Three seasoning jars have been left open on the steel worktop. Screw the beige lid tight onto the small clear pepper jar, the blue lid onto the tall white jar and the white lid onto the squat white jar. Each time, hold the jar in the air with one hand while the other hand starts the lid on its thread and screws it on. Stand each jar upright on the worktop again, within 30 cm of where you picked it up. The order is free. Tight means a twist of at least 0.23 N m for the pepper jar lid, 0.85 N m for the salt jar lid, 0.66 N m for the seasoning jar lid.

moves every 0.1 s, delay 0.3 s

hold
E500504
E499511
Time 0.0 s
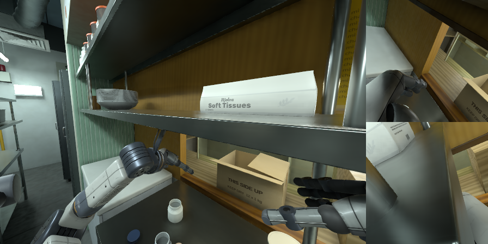C507 R540533291452545575585502553096t515488623i521606624m504606625r487607622l472604602e597542217 L498551357573555541548501412096t515512623i521394624m504394625r487393622l472396602e427573314 E545507

E498516
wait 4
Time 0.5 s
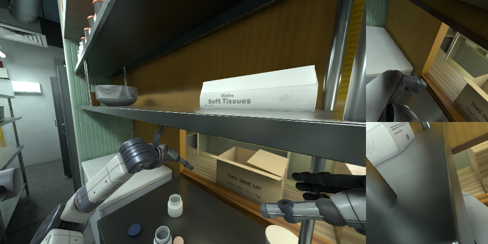C509 R539533291452545575585502553096t515488623i521606624m504606625r487607622l472604602e597541218 L498550357573555541549501413096t515512623i521394624m504394625r487393622l472396602e427572313 E545509

hold
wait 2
R494517498496493488500 L495504501
R489535497492486477500 L490508503
R488547496488482473500 L487510504
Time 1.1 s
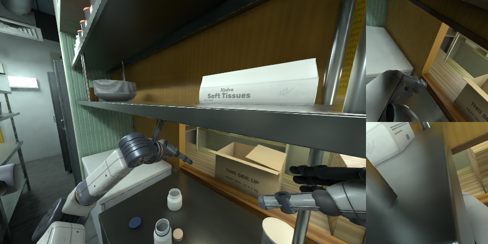C510 R539532291451545575584502554096t515488623i521606624m504606625r487607622l472604602e597540218 L498549357572555541549501413096t515512623i521394624m504394625r487393622l472396602e427572313 E545510

R490553498485481475500 L486511504
R492555506485484485500 L485512504
R494554514484488497500 L483513505
R495542513479494512500 L482514505
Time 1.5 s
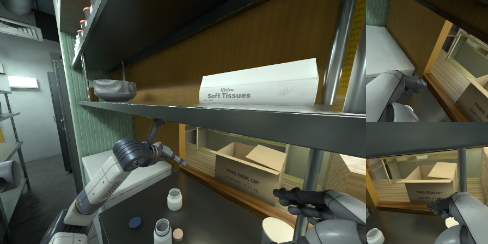C510 R535549289456569557568485572096t515488623i521606624m504606625r487607622l472604602e598543218 L493553358573555541549501413096t515512623i521394624m504394625r487393622l472396602e428580312 E545510

R495530507472500523500 L482514505
R495522501468504528500 L482514506
R495518498466507529500 L482515507
R495514497465509527500 L485515508
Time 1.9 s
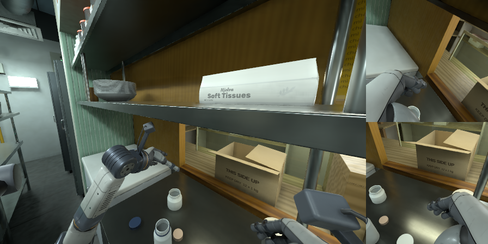C510 R532570292445579527556511582096t515488623i521606624m504606625r487607622l472604602e598552222 L486558360573555541549501413096t515512623i521394624m504394625r487393622l472396602e431591308 E545510

R495512496463510526500 L487516510
R496511495462511524500 L489517512
R496510495461512523500 L490518513
R496508495461512521500 L492518514
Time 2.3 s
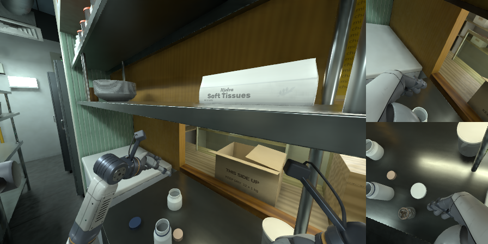C510 R528577290416555498545571554096t515488623i521606624m504606625r487607622l472604602e596560228 L479565364573555541548501413096t515512623i521394624m504394625r487393622l472396602e433601303 E545510

R496506495461512520500 L494517515
R496504496460512519500 L497517515
R497503497460512518500 L499517515500499501500
R498502498459511517500 L500517516500499502500
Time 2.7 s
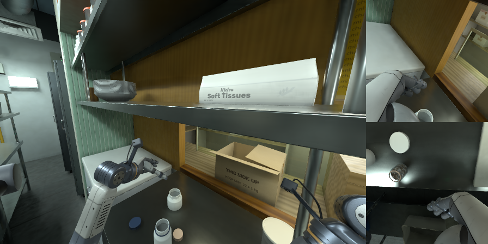C510 R526579288402519493519598494096t515488623i521606624m504606625r487607622l472604602e593566233 L474572370573555541548501413096t515512623i521394624m504394625r487393622l472396602e434606298 E545510

R499500499459511517500 L501516517500500503500
R500499500459510517500 L501515517499501504500
R501498501458510517500 L503514517499501506500
R501498503458509517500e500516492 L504514517500501507500e496493505
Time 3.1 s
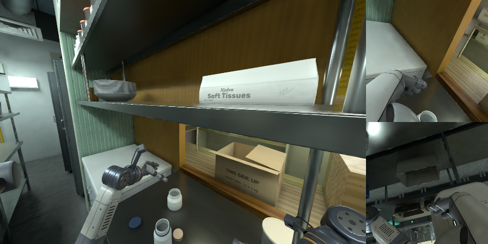C510 R525579287401491508488577437096t515488623i521606624m504606625r487607622l472604602e590574235 L474580377572556541549502413096t515512623i521394624m504394625r487393622l472396602e435609296 E545510

R502497505458508517500 L504514518500501507500
R503497507458508518500 L505514518499501508500
R504497508459507518500 L506513517499501508500
R505498510459506519500 L506514517500501508500
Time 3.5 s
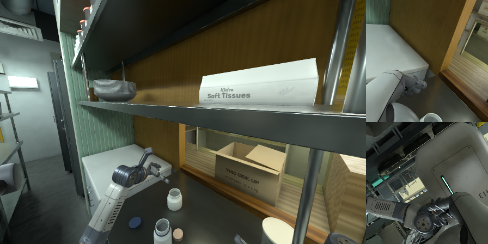C510 R525578289408479532464518408096t515488623i521606624m504606625r487607622l472604602e590582233 L475587385567563539547506412096t515512623i521394624m504394625r487393622l472396602e435607298 E545510

R505498511459506519500 L505514517500501509500
R506500512459506519500 L506514517499501509500
R508501513459506520500 L506514517499501508500
R509502514459506521500e505507476 L506515517500501509500
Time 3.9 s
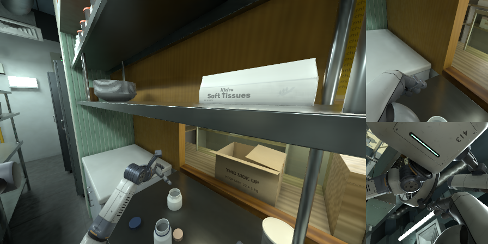C510 R527577294418483554460450423096t515488623i521606624m504606625r487607622l472604602e590590226 L477593393559571538544510411096t515512623i521394624m504394625r487393622l472396602e434603302 E545510

R510504514460506521500e505504477 L506515517500501509500
R510507514460506521500e504504477 L505515516499501509500
R511509514460506522500 L505515515499501508500
R511512514460506522500 L505516514500501508500
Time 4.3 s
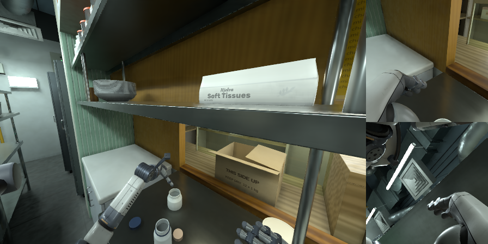C510 R531578301426498567478406473096t515488623i521606624m504606625r487607622l472604602e592595216 L480600400550579536541515410096t515512623i521394624m504394625r487393622l472396602e435599307 E545510

R512515514459505521500 L505518513500501508500
R512519512459505521500 L505520509500501507500
R511522510460504520500 L504521503500501506500e504502501
R510527507459503521500 L502521501500501505500e502502500
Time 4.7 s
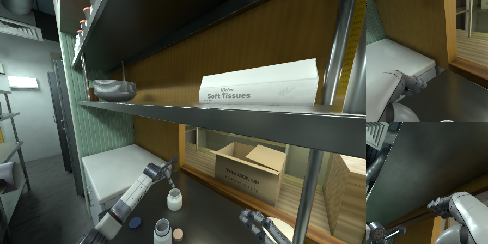C510 R536583307429517568511407535096t515488623i521606624m504606625r487607622l472604602e593597207 L481607407539585534537519409096t515512623i521394624m504394625r487393622l472396602e439596311 E545510

R509530505459502521500 L501519501499500504500
R507533502460500521500 L502517501499500502500
R507532499463499520500 L501514501500500501500
R505521498476499512500 L500508500
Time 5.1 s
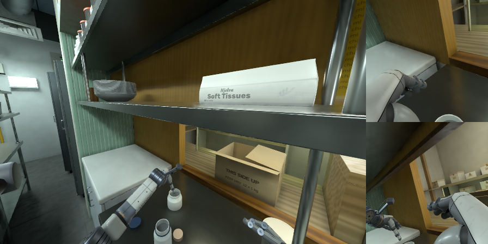C510 R540594310423532556538453580096t515488623i521606624m504606625r487607622l472604602e591600202 L482617409532589533534522409096t515512623i521394624m504394625r487393622l472396602e441597313 E545510

hold
R500500500499500500500 L500500500
hold
hold
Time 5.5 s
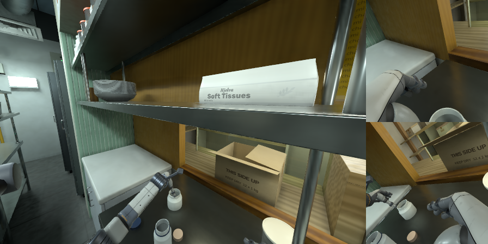C510 R542605309415534539542500591096t515488623i521606624m504606625r487607622l472604602e592598204 L483621409531589533534522409096t515512623i521394624m504394625r487393622l472396602e443598312 E545510

E500502
E497518
E492547
E486582
E481609
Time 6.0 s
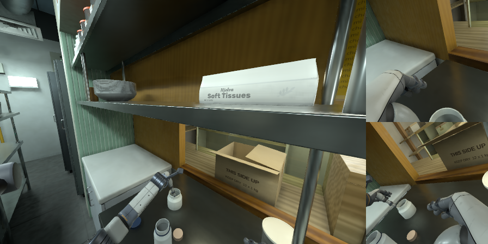C511 R542605309415534539542500591096t515488623i521606624m504606625r487607622l472604602e593598204 L483621409531589533534522409096t515512623i521394624m504394625r487393622l472396602e443598312 E545511

E479622
E480617
E484596
E490561
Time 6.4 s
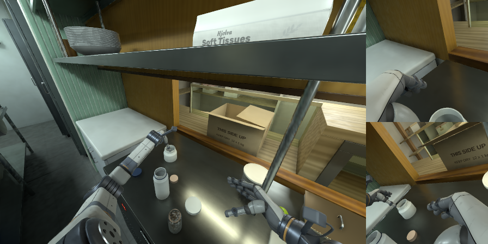C531 R537597313413534534537500593096t515488623i521606624m504606625r487607622l472604602e594589211 L472613409529589535540522411096t515512623i521394624m504394625r487393622l472396602e438590309 E541531

hold
hold
hold
hold
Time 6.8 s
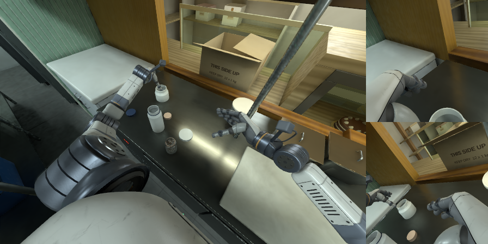C553 R531588319411534529530500595096t515488623i521606624m504606625r487607622l472604602e595581221 L460605411527589537545522414096t515512623i521394624m504394625r487393622l472396602e433582310 E537553

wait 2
L507511510494497499500t500496501i500504501m500505500r500505500l500503502
L514522518487494499500
L514526516487495500500i500504501r500504500l500503502
L508525508490496500500t500498500
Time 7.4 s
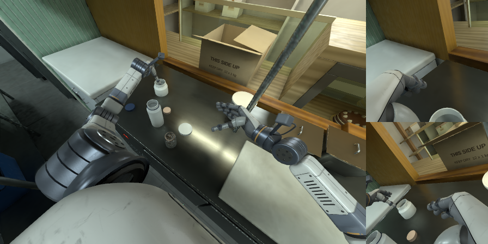C554 R531588320410534528530500595096t515488623i521606624m504606625r487607622l472604602e595581222 L460604411527589537546522414096t515512623i521394624m504394625r487393622l472396602e432581310 E537554

L503522503t500499500
L501516501499499500500
L500509500
hold
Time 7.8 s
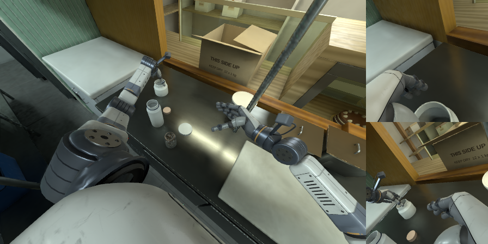C555 R531588320410534528530500595096t515488623i521606624m504606625r487607622l472604602e594581222 L464615417525594522552506415094t515508624i521399625m504399625r488398622l472399604e446579319 E537554

hold
hold
Lt500494500i500505500m500505500r500505500l500504502
hold
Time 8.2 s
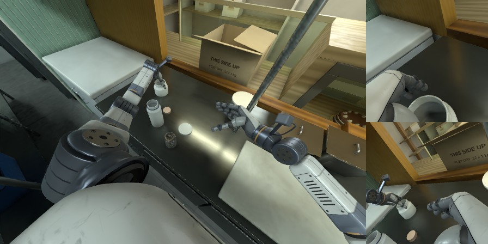C554 R531588320410534528530500595096t515488623i521606624m504606625r487607622l472604602e595581222 L464620417525594522553505415093t515507624i521399626m504399625r488398622l472399604e448580319 E537554

Lt500494500m500505500r500505500
Lt500494500i500504500m500505500r500505500l501503501
Lt499494500i500504500m500505500r500505500l501503501
Lt500494500i500504500m500505500r500505500
Lt500494500i500504500m500505500r500505500l500507502
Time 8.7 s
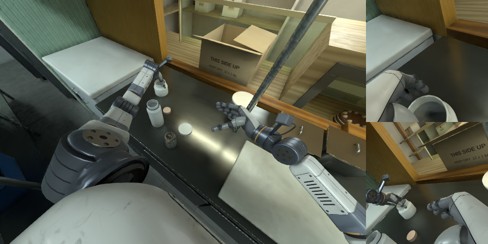C554 R531588320410534528530500595096t515488623i521606624m504606625r487607622l472604602e595581222 L464619417525594522553505415082t516501624i521404626m504403625r488403622l472403606e448580319 E537554

Lt500495500i500504500m500505500r500505500l500511502
Lt500495500i500504500m500505500r500505500l500510502
Lt499500500i500504500m500501500r500505500l500507501
Li500504500r500505500l500505500
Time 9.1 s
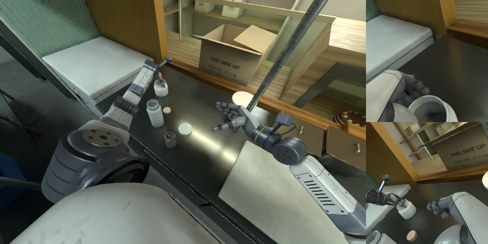C554 R531588320410534528530500595096t515488623i521606624m504606625r487607622l472604602e595581222 L464619417525594522553505415070t515494624i521409626m504410625r488409622l473407608e448580319 E537554

Li500504500m500499500r500505500l500504500
Lt500498500i500499500m500501500r500502500l500498500
Lt501486500i500505500m500504500l500495500
Lt502474497i500511499m500507499r500503500
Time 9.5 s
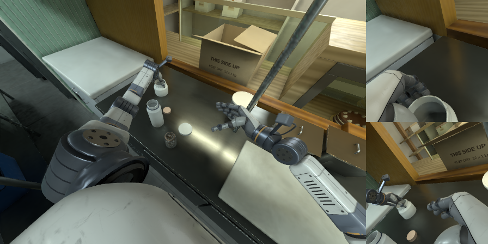C554 R531588320410534528530500595096t515488623i521606624m504606625r487607622l472604602e595581222 L464619417525594522553505415066t515494624i521414626m504411625r488416622l473419609e448580319 E537554

Lt502466495i500517499m500509499r500504500
Lm500510499r500505500
Lt501467494i499518498m500512499l500502500
hold
L500500500r501505499
hold
R500504501500502500500 L500495499
R500510502500505500500 L501485499
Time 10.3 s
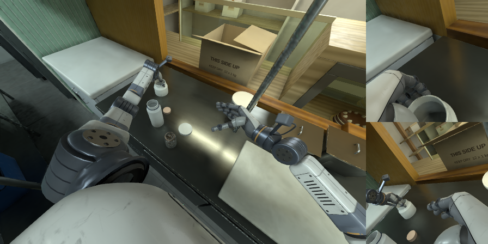C555 R531588320410534528530500595096t515488623i521606624m504606625r487607622l472604602e595581222 L464619417525594522553505415061t516490625i521415626m504412625r487418622l473417609e448580319 E537554

R500513501500508500500 L507480491501502500500
R499514501500510500500 L519482474501504500500
R499513501501510501500 L528487460500508500500
R500513501501510500500 L532490454499514499500
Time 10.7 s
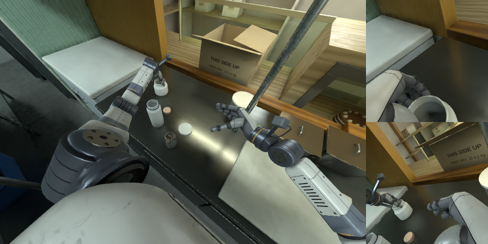C555 R531591320412535533535500594096t515488623i521606624m504606625r487607622l472604602e593583221 L465616416525594521553505415061t516490625i521415625m504412625r488418621l473418609e448580319 E537554

R501512502500511500500 L534492453499520499500e474505481
R502512502500511500500 L534493453500523499500t500467493r500505500e475501483
R502512502500510500500 L534493453500524499500
R503514502500510500500 L535493452499525500500
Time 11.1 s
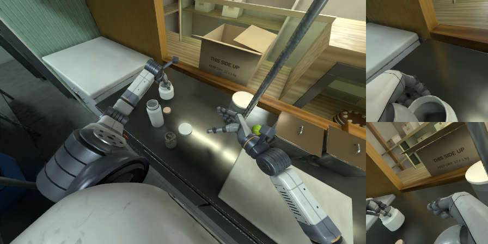C555 R531597322418534546549500587096t515488623i521606624m504606625r487607622l472604602e585594217 L477612399528594517538505408061t516490625i521416625m504412625r488418621l473418609e439584311 E537554

R504515502500509500500 L536493452500526500500
R504515503500507500500 L536493453500526499500
R504514503500504500500 L537493452499525499500
R505512503 L537494453499523499500
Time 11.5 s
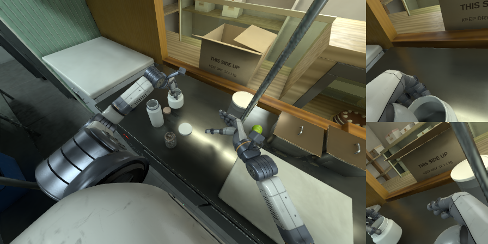C555 R533602323426534558562500579096t515488623i521606624m504606625r487607622l472604602e573603213 L493609377532595506503505400061t515490625i521416625m504412626r487418622l473418609e430585305 E537554

R505510503 L536495454500521499500
R504508502 L537496454500518499500
R502507502 L536497455500513500500
R501506502 L533497460500506500500
